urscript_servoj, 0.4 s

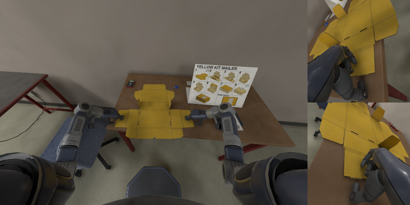R joints 59 29 -47 71 64 -90 -83, 453 -273 -2, 0 10 -99, 35 93 10, 27, tips 16 18 106, 16 76 107, 6 44 74, -10 40 66, -21 39 60. L joints 65 34 -62 72 72 -83 -81, 458 263 -1, 1 -10 -99, -34 94 -10, 28, tips 15 -17 106, 16 -77 108, 6 -43 75, -10 -40 66, -22 -39 60. Torso joints 610. Base. Head 0 52. Camera 107 0 665, 62 0 -78, 0 -100 0
servoj([1.0346, 0.5141, -0.8225, 1.2452, 1.1119, -1.5686, -1.4527]) # right
rq_move(183) # right
set_thumb([0.016, 0.018, 0.106]) # right
set_index([0.016, 0.076, 0.107]) # right
set_middle([0.006, 0.044, 0.074]) # right
set_ring([-0.010, 0.040, 0.066]) # right
set_little([-0.021, 0.039, 0.060]) # right
servoj([1.1265, 0.6001, -1.0740, 1.2484, 1.2569, -1.4505, -1.4084]) # left
rq_move(182) # left
set_thumb([0.015, -0.017, 0.106]) # left
set_index([0.016, -0.077, 0.108]) # left
set_middle([0.006, -0.043, 0.075]) # left
set_ring([-0.010, -0.040, 0.066]) # left
set_little([-0.022, -0.039, 0.060]) # left
set_torso([0.610])
set_base([0.000, 0.000, 0.0000])
set_head([-0.0011, 0.8994])

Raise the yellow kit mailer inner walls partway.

servoj([1.0211, 0.5044, -0.8255, 1.2529, 1.1062, -1.5576, -1.4370]) # right
rq_move(182) # right
set_thumb([0.017, 0.017, 0.106]) # right
set_ring([-0.010, 0.040, 0.065]) # right
servoj([1.1161, 0.5851, -1.0789, 1.2647, 1.2448, -1.4398, -1.3873]) # left
rq_move(181) # left
set_thumb([0.016, -0.017, 0.106]) # left
set_middle([0.006, -0.043, 0.074]) # left
set_little([-0.021, -0.039, 0.060]) # left
set_base([0.000, 0.000, 0.0002])
